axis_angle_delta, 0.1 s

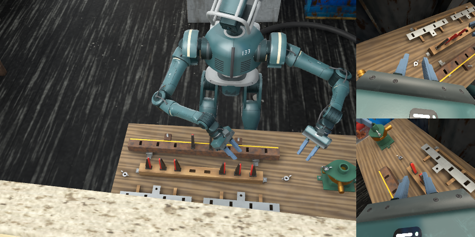R 559 46 181, 32 68 -66, 90 -44 -1, 36. L 556 337 206, 54 -46 -70, -65 -76 0, 35. Base. Camera 1478 8 1589, -61 -14 -78, -14 99 -7

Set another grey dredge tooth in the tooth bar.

right position: 1.5 4.8 -1.2; rotation: 0.03 -0.01 1.00 15.0
left position: 0.0 0.0 0.0; rotation: -0.85 -0.19 -0.50 0.1
base: 0.0 0.0 0.0
